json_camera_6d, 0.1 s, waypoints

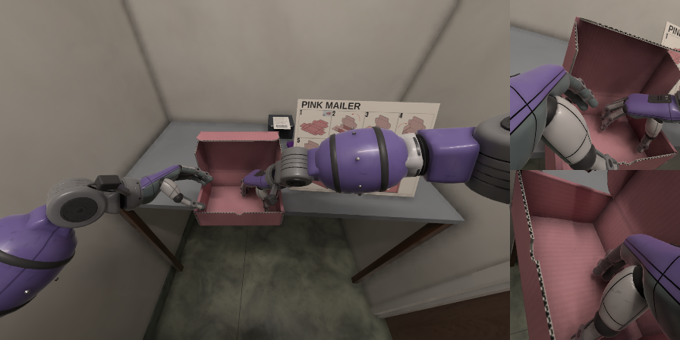R 1 96 540, 0 73 69, -74 -46 49, 81, tips 15 -1 125, 21 94 126, 4 95 126, -13 97 123. L -129 54 430, 82 42 39, -1 69 -73, 74, tips 15 -4 125, 21 -90 126, 4 -95 125, -13 -96 121. Base. Head 4 44. Camera 474, 0 -72 -69
{"right": {"position": [0.001, 0.096, 0.540], "rotation": [-0.671, 0.510, -0.537, -0.741, -0.459, 0.490], "gripper": 0.081, "thumb": [0.015, -0.001, 0.125], "index": [0.021, 0.094, 0.126], "middle": [0.004, 0.095, 0.126], "ring": [-0.013, 0.097, 0.123]}, "left": {"position": [-0.129, 0.054, 0.430], "rotation": [0.575, -0.590, -0.567, -0.008, 0.688, -0.725], "gripper": 0.074, "thumb": [0.015, -0.004, 0.125], "index": [0.021, -0.090, 0.126], "middle": [0.004, -0.095, 0.125], "ring": [-0.013, -0.096, 0.121]}, "base": [0.000, 0.000, 0.000], "head": [0.061, 0.766]}

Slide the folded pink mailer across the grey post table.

{"right": {"position": [0.005, 0.077, 0.497], "rotation": [-0.660, 0.522, -0.541, -0.752, -0.455, 0.478], "gripper": 0.096, "thumb": [0.015, -0.012, 0.124], "index": [0.021, 0.105, 0.125], "middle": [0.004, 0.107, 0.125], "ring": [-0.013, 0.107, 0.122]}, "left": {"position": [-0.117, 0.060, 0.428], "rotation": [0.731, -0.422, -0.536, -0.094, 0.716, -0.692], "gripper": 0.046, "thumb": [0.015, -0.020, 0.124], "index": [0.021, -0.076, 0.126], "middle": [0.004, -0.080, 0.126], "ring": [-0.013, -0.080, 0.122]}, "base": [0.000, 0.000, 0.000], "head": [0.061, 0.766]}
